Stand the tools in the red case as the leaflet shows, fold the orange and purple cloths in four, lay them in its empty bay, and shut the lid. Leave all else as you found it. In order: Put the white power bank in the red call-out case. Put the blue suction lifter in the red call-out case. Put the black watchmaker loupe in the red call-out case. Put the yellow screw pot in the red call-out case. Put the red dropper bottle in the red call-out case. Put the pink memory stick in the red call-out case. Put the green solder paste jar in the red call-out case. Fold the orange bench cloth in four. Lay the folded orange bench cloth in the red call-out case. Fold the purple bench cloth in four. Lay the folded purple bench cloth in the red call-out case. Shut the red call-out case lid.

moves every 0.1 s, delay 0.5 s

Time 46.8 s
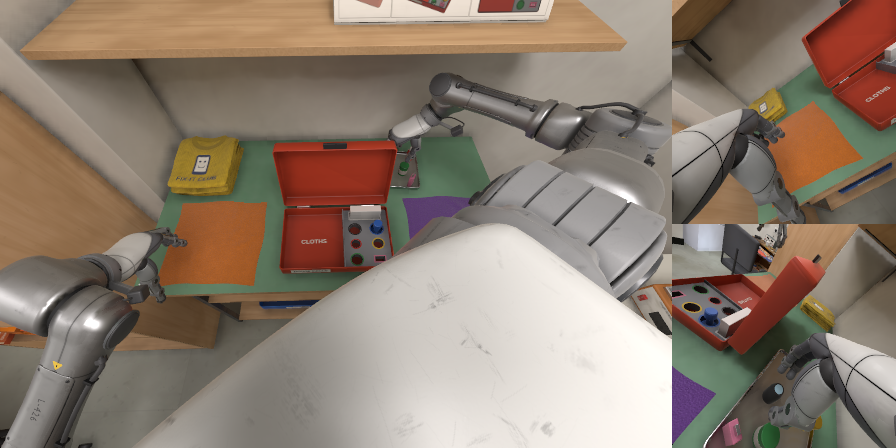C560 R543650399500600499400500494050t513518634i526584636m506584635r489543571e610576333 L410628298500600500507500400104t509510633i525388635m506387635r489387631e387621200 E460560

hold
R499499499
R499502499t500503500i500497500m500497500
R500509498t501505500i500494500m500495500
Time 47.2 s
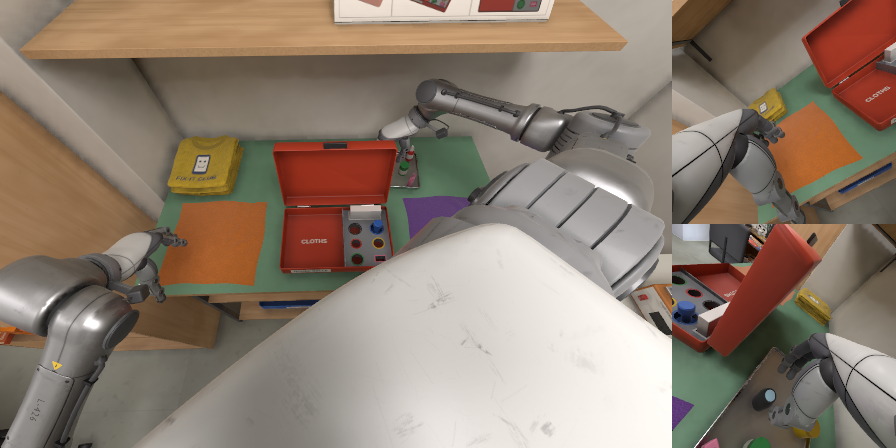C560 R540653400501600500400501497050t513518634i526584636m506584635r489543571e609578333 L410628298500600500507500400104t509510633i525388635m506387635r489387631e387621200 E460560

R500514498
R500516499t501504500i500494500m500495500
R499516499t501504500i500494500m500495500
R499515498501501501500i500494500m500495500
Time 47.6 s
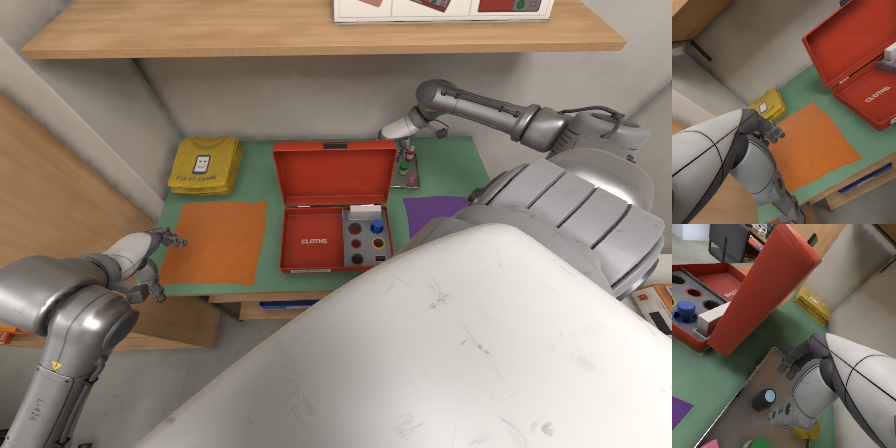C560 R540654401500600500400500497049t513518634i526583636m506583635r489543571e609578333 L410628298500600500507500400104t509510633i525388635m506387635r489387631e387621200 E460560

R500512498t501504500i500494500m500495500
R500506498500500500500t501504500i500494500m500495500
Ri500494500m500495500
Rt500499500i499499500m500495500
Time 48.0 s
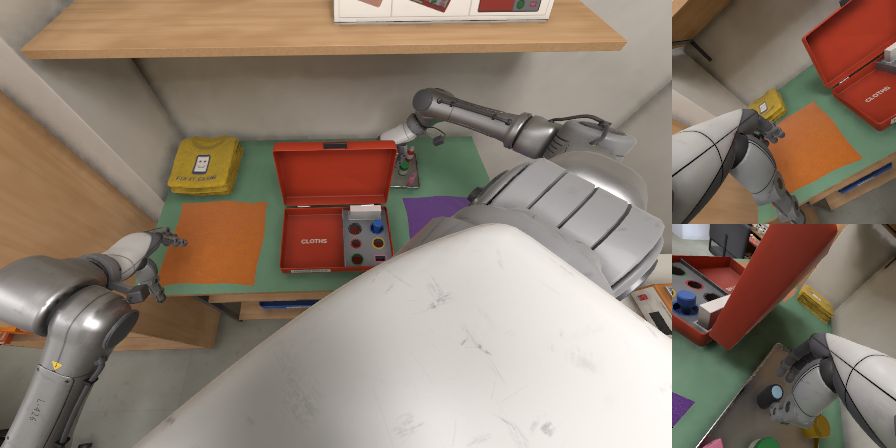C560 R540661400500600500400500497036t514524634i526575636m506576635r489543571e606583333 L410628298500600500507500400104t509510633i525388635m506387635r489387631e387621200 E460560

Rm500498500
Rt501506499i499496499m500499499
Rt501513497i499493498m500498498r500500497
Rt501513497
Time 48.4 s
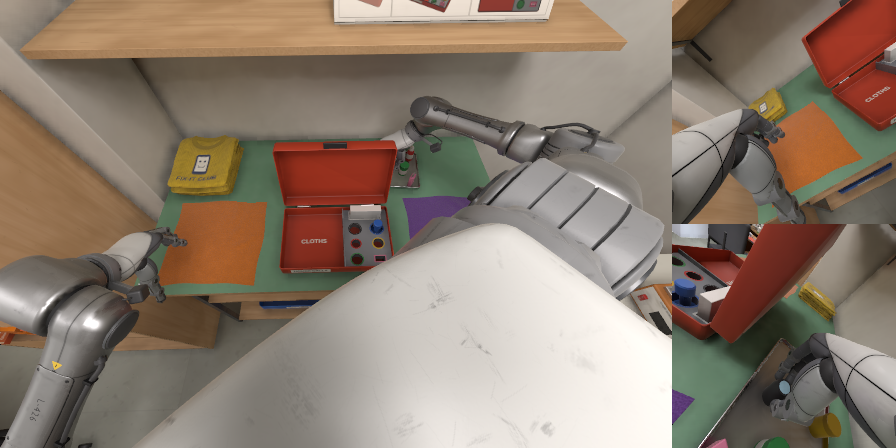C560 R539665400500600500400500497027t515527634i526569636m506570635r489543571e605586333 L410628298500600500507500400104t509510633i525388635m506387635r489387631e387621200 E460560

Rt501511498i499493498m500496499r500500497
R500495499t501511498r500500497
R500486498t501511498r500500497
R502475497t501511498r500500497
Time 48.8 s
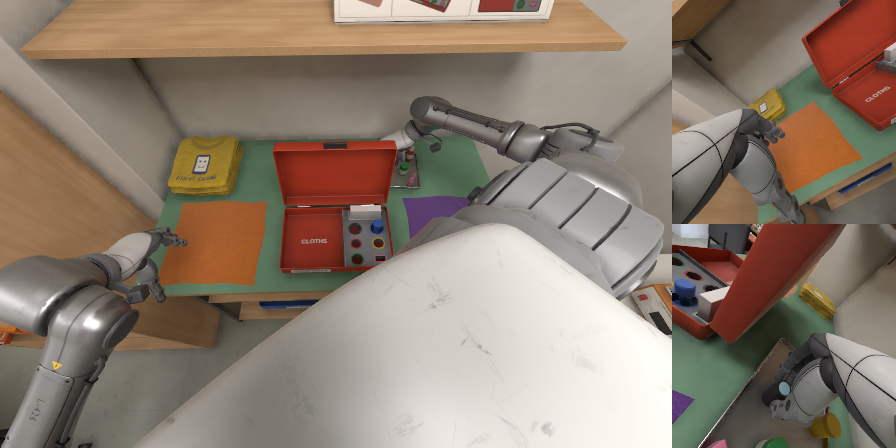C560 R539665400500600500400500497026t515527634i526568636m506569635r489543571e606586333 L410628298500600500507500400104t509510633i525388635m506387635r489387631e387621200 E460560

R506463496501498501500t501512497i499492498m500496498r500501497
R514460492501496501500t501512497m500495498r500501497
R526468484501493502500t501514497i499491498r500501497
R534480474501490503500t501514496e522477482
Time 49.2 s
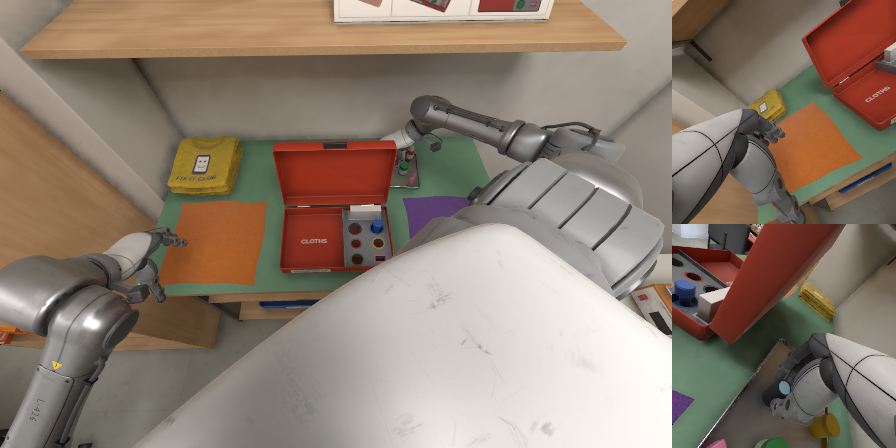C560 R540662400500600500400500497025t515528634i526569636m506569635r489544566e606584332 L410628298500600500507500400104t509510633i525388635m506387635r489387631e387621200 E460560

R533489463500490502500t501514497i498491497r500501498
R525493454500492501500t501514497
R515493448501495500500t501514497r500502499
R505492446501496499500t501515496m500495498
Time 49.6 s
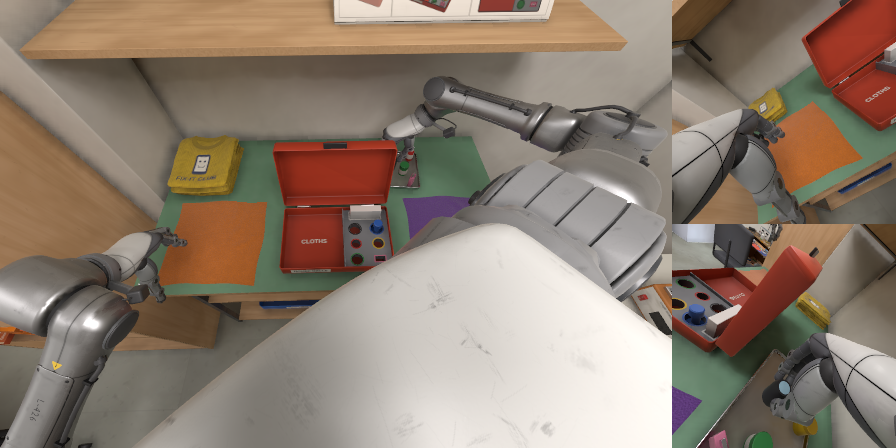C560 R546648397498600502400498492025t515528634i526568636m507569635r489545562e614573329 L410628298500600500507500400104t509510633i525388635m506387635r489387631e387621200 E460560

R495493446500497499500t501515496
R483497451500497499500t501515496e510486483
R470502458499496499500t501514496
R461506466498495499500t501514496
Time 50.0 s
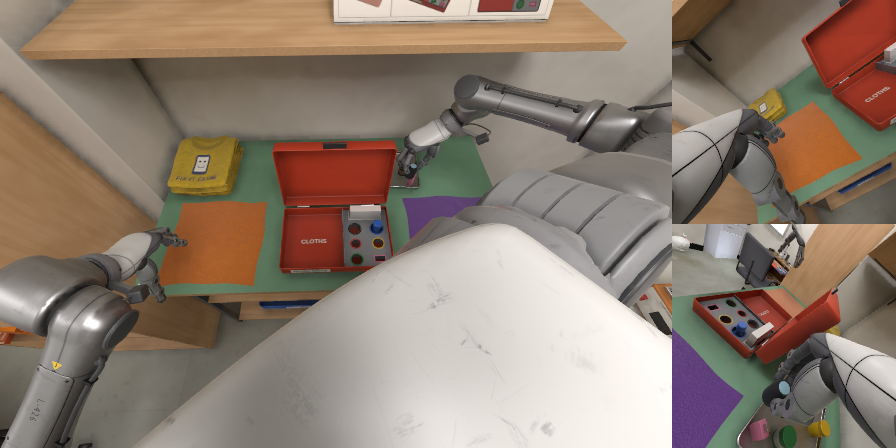C560 R556644379496600503402497480024t515528634i525568636m507569635r489546560e625564316 L410628298500600500507500400104t509510633i525388635m506387635r489387631e387621200 E460560

R454509475499495500500t501514496
R451511481499495500500t501514497
R450512484499496500500t501514497
R452514486499496500500t501514497
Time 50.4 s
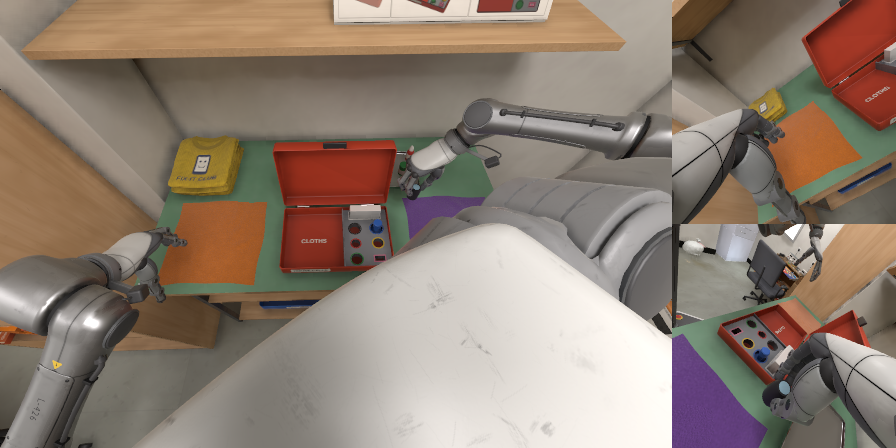C560 R549643359498600504403499475024t515528634i525568636m507569635r489547560e629559309 L410628299500600500507500400104t509510633i525388635m506387635r489387631e387621201 E460560

R455516488499496500500t501515497
R462517490499497500500t501515496
R474517493500498500500t501515496
R486514495500499501500t501515496
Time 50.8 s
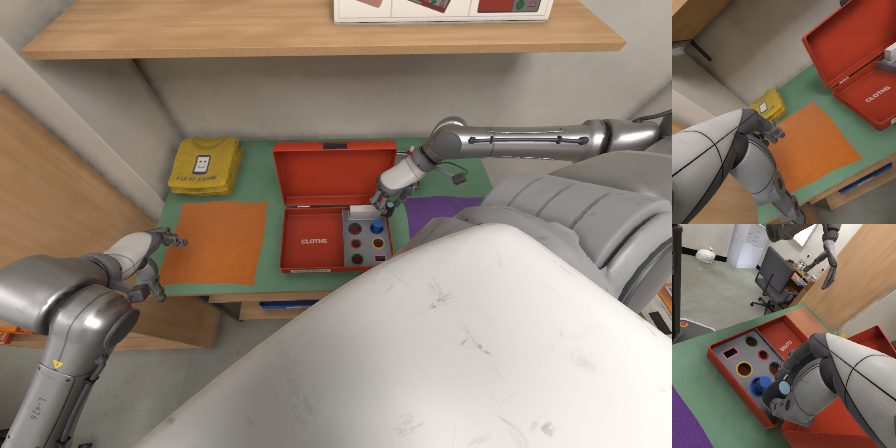C560 R529648349499600502405500468024t515528634i525568636m507569635r489547560e623566319 L410628298500600500507500400104t509510633i525388635m506387635r489387631e387621201 E460560

R494507497t501514496
Rt501514496
Rt501514496
Rt501514497
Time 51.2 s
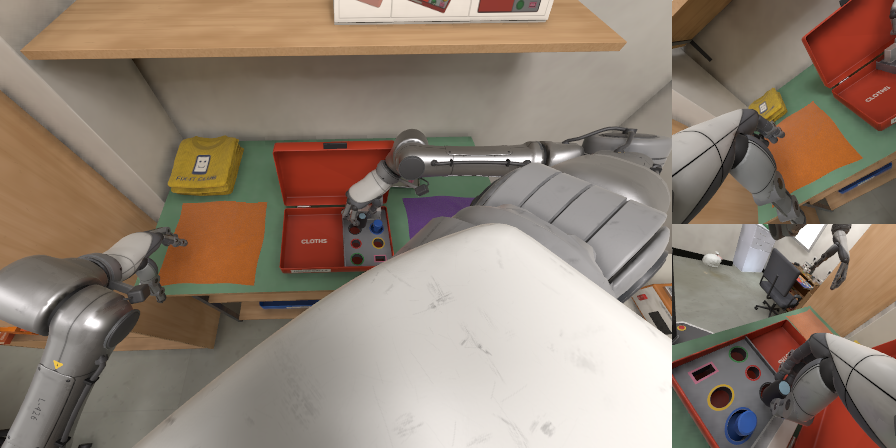C560 R514656345500600500407500464024t515528634i525568636m507569635r489547560e614582325 L410628298500600500507500400104t509510633i525388635m506387635r489387631e387621200 E460560

R500500499t501514497
R500502500t501514497
R501504500t501515497
R501504499t501515497
